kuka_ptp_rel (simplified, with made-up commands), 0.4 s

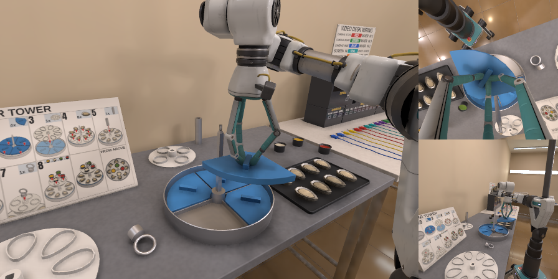R joints 104 36 -78 122 -74 101 -101, 350 -58 1015, 0 -1 -100, 99 16 0, 6, tips 0 -18 198, 4 3 199, -4 3 199. Torso joints 286. Base. Camera 215 384 1253, 42 -82 -38, -89 -46 1

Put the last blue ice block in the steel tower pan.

PTP_REL {A1 -6.46, A2 -1.49, A3 -4.68, A4 -6.92, A5 -9.52, A6 -4.07, A7 -7.54}
GRIP(12.0)
